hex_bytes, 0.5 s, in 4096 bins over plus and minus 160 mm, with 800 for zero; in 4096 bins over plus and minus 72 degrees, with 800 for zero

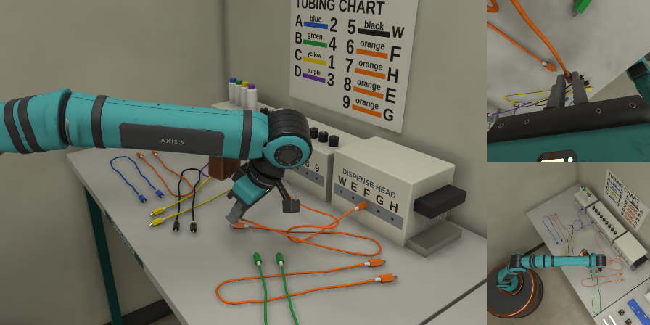R -31 471 769, -43 85 28, -55 0 -83, 13. Camera 1384, -1 42 91, 100 3 0

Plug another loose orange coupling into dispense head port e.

8AB615522A64783B9AFF2
